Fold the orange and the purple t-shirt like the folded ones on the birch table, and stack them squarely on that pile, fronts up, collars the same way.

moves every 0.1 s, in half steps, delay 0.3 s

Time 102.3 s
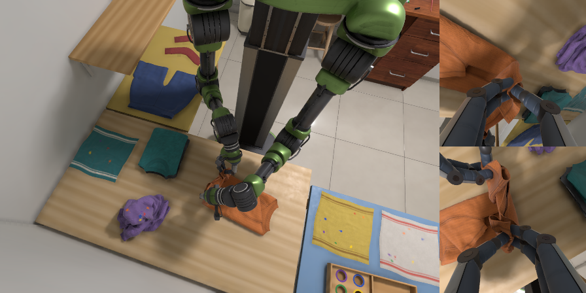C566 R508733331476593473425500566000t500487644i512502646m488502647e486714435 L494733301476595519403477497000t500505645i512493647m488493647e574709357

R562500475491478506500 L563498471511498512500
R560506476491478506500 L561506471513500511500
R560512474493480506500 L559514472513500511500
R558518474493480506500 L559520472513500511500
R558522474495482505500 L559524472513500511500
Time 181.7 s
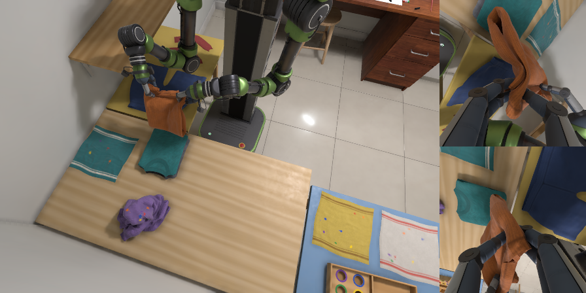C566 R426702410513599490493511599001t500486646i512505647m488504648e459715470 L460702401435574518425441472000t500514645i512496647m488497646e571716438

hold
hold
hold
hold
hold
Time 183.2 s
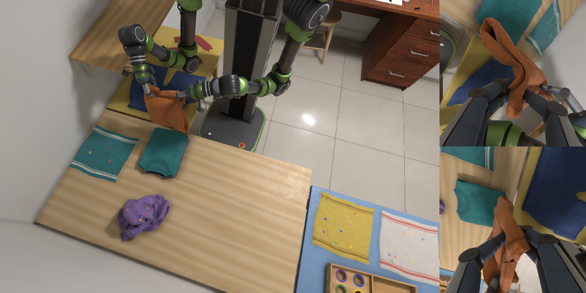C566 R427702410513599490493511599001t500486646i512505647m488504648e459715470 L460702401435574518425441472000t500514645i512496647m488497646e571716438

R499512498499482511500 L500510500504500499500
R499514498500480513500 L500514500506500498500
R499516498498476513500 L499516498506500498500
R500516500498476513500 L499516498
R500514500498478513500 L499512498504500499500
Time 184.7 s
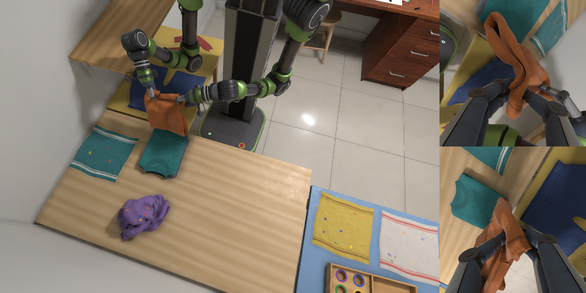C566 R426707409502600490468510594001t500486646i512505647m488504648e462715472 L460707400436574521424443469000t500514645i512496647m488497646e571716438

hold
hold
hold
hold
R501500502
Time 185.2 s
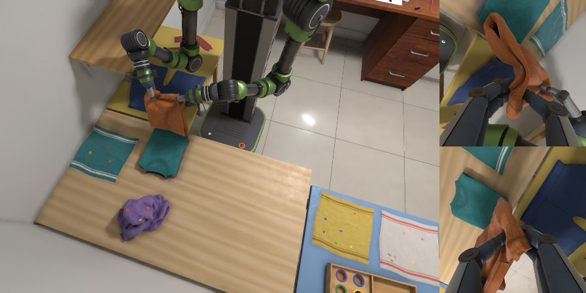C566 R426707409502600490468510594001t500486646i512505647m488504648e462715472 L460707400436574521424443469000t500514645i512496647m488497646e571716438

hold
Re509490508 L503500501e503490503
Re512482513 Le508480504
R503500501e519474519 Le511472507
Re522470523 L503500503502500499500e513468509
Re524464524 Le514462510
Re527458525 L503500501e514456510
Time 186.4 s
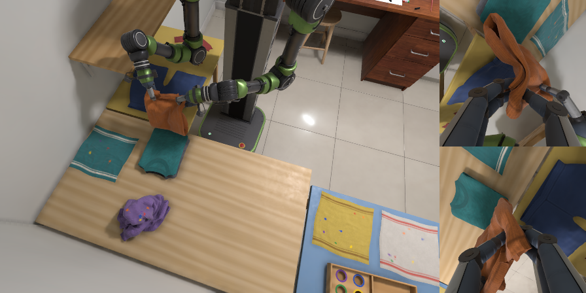C566 R426707409502600491468510594001t500486646i512505647m488504648e468706478 L459707400436574522424444468000t500514645i512496647m488497646e574706441

Re524446522 Le511446509
Re521446521 Le511446507
Re520446519 Le509446508
R501498502e518446517 Le508448506
Re515452514 L503498501e506452505
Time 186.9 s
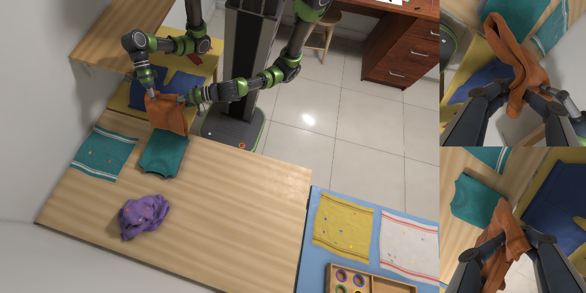C566 R426707409502600491468510594001t500486646i512505647m488504648e473695483 L460707400436574522424444468000t500514645i512496647m488497646e577695443

Re512458513 Le505460503
Re509466510 L503496501e503468503
R501496502e506472506 Le503474501
Re506480505
hold
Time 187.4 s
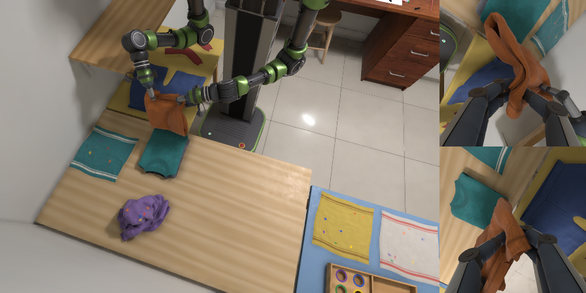C566 R426707409502600491468510594001t500486646i512505647m488504648e477684487 L460707400436574522424444468000t500514645i512496647m488497646e578684444

hold
hold
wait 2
R501496502503502497500 L502496499502500499500
R500496500506504494500 L502496499506500498500
R500496500512506490500 L502494499509500495500
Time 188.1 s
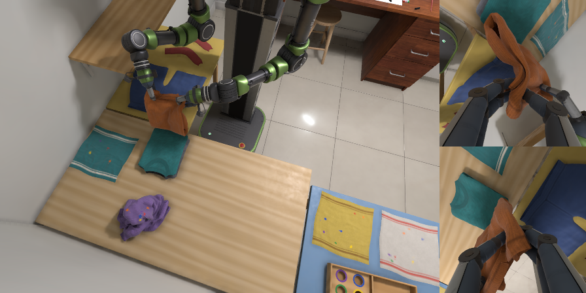C566 R426707409502600491468510594001t500486646i512505647m488504648e478680488 L460707400437574522424444468000t500514645i512496647m488497646e578681444

R499496498515506489500 L502494499513502494500
R499494498517506486500 L501492497515502493500
R499492498519508486500 L501494497517502493500
R499492498518508484500 L501494497519502492500
R499492496520510483500 L501494497519502492500
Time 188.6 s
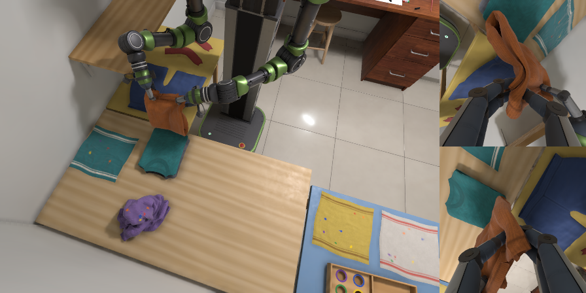C566 R426707409508600497472505596001t500486646i512506647m488504648e475681485 L460707399438574526422448465000t500514645i512496647m488497646e577681443

R499494496520508483500 L501492497519502492500
R499494496520510483500 L501492497518502490500
R499494498520508483500 L499492498518502490500
R497492499520510483500 L501492497519502492500
R497494499520508483500 L501494497519502492500
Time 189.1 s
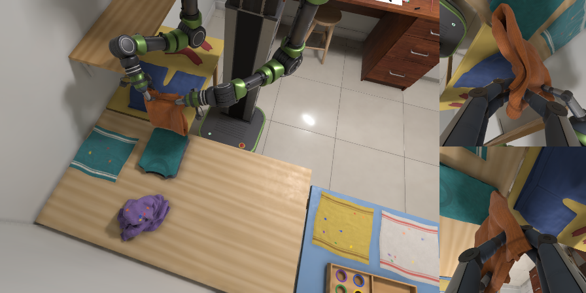C566 R425705408520597510477494597001t500487646i512506647m488505648e468681478 L460706399443574537419457460000t500513645i512496647m488497646e573681440

R497494499520508483500 L501492497519502492500
R499494498518508484500 L499494498517502493500
R499494498517508486500 L501494497515502493500
R499494498514506490500 L502496499513502494500
R502496499512504490500 L502496499511502496500
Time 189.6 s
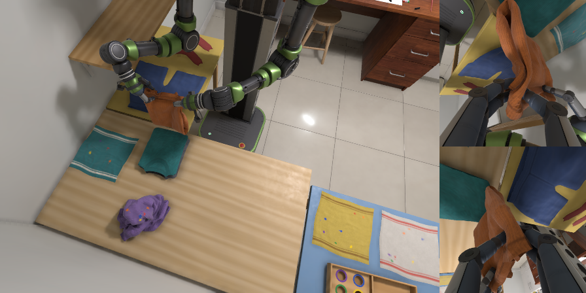C566 R425704408533592523482482597001t500487645i512506647m488505648e461680471 L459704398448571548416468456000t500513645i512496646m488497646e568681436

R502496499508504493500
L502496499504500499500
hold
hold
hold
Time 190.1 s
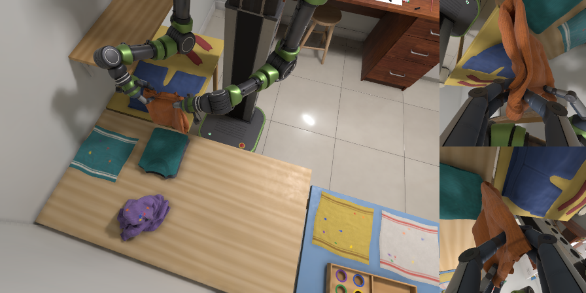C566 R425704407541586530485475595001t500487645i512506647m488505648e456679466 L459704398451568554414475455000t500513645i512496646m488497646e565680433

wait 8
R500504500497498499500 L502506499
R499510496497498497500 L501512496501500497500
R498516492496498495500 L500516492
R499516490496498495500 L499516490503500495500
R498516488496498495500 L498518488503500495500
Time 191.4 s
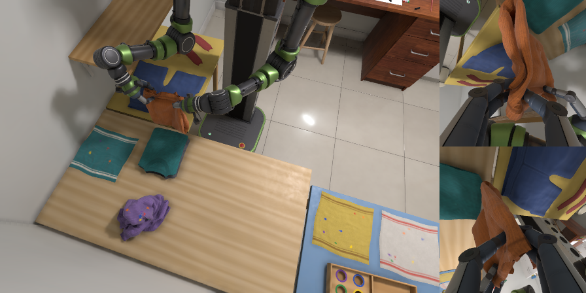C566 R425704407541586530485475595001t500487645i512506647m488505648e456679466 L459704398451569554414475454000t500513645i512496646m488497646e565680433

R498514486494498495500 L497514484502500493500
R497512482 L496512480
R496510480498498501500 L495510476500500494500
R494508475 L496508472
R496506472501498504500 L494506468500498494500
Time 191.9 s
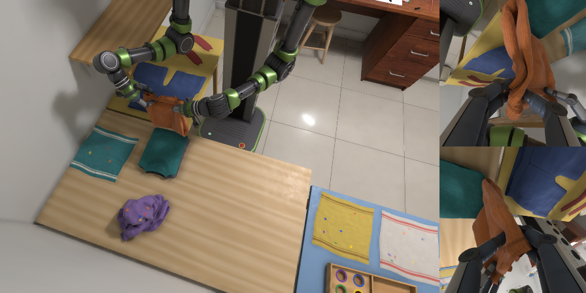C566 R424707405544585528482478596001t500487645i512506647m488505648e455679465 L458708396454569556414479454000t500513645i512496646m488497646e563680431

R494506468501500504500 L494506468500498494500
R494506468501500504500 L492506467502498493500
R492508469501500504500 L492508467502500493500
R492508467503498503500 L491508465502500493500
R492508467 L493510464502500493500
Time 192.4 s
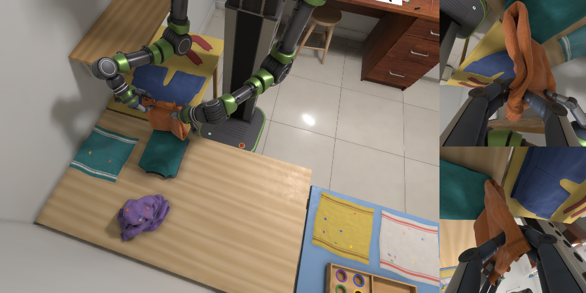C566 R423710399543586528481478596001t500487645i512506647m488505648e453678462 L457710389456571556413483453000t500513645i512496646m488497646e559679426

R493508464504498501500 L493510464502498493500
R493508464504498501500 L493510464504498492500
R494508466504498501500 L491510465503498491500
R494510466504498501500 L491510463503498491500
R494510466 L491512465503498491500
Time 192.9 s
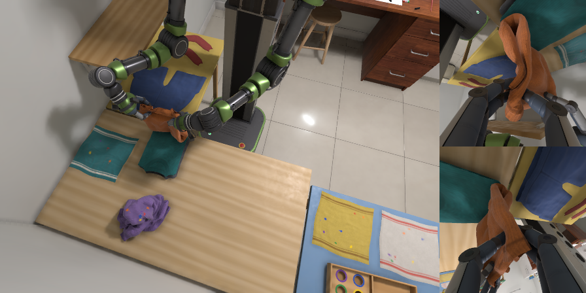C566 R421712392542586531480476595001t500487645i512506647m488505648e449676456 L455712382460572557413489453000t500513645i512496646m488497646e553677420

R492512467503500497500 L493514463503496491500
R492512467503500495500 L493516464505496490500
R492516467502500493500 L493518464505496490500
R492516467501502491500 L491518465506496492500
R492516469500502492500 L492518467505496490500
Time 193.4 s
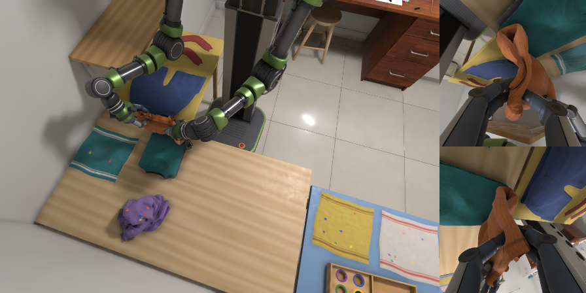C566 R419714384542584534479473594001t500487645i512506647m488505648e445673449 L452715374464573559413496451000t500513645i512496646m488497646e547674413

R493516471500502492500 L492518469505496490500
R493518471500500492500 L493518471505496490500
R493518471501500491500 L496520472505496490500
R494518473 L496520474505494490500
R494518475501502496500 L497518476505494490500
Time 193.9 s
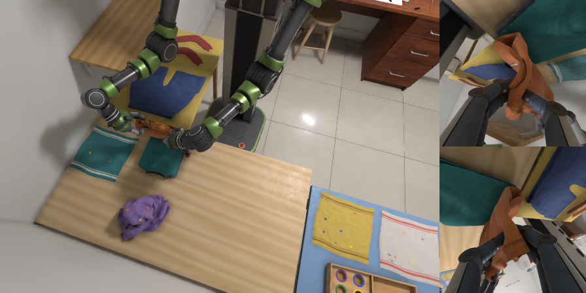C566 R417718377547581535478473594001t500487645i512506647m488505648e440668443 L450719367468572561414505449000t500513645i512496646m488497646e542669406

R495518476 L495516478505492490500
R495518478499504496500 L496516480505492490500
R495518478 L499516482505494490500
R496518480499504498500 L499516482503494491500
R497518482 L499516484503494491500
